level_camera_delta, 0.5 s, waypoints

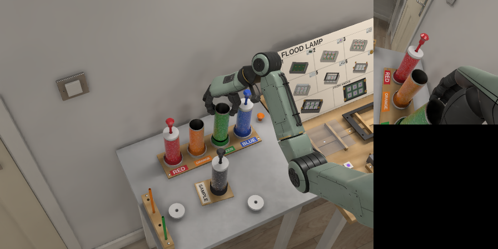R 91 1157 961, 0 100 0, -97 0 26, 45, tips 20 21 149, 31 85 150, 8 85 150, -14 52 68. Camera 1339, -2 79 61, 100 2 0

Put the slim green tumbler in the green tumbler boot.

R498521496502500498485t501518497i499492499m500490497r500500500
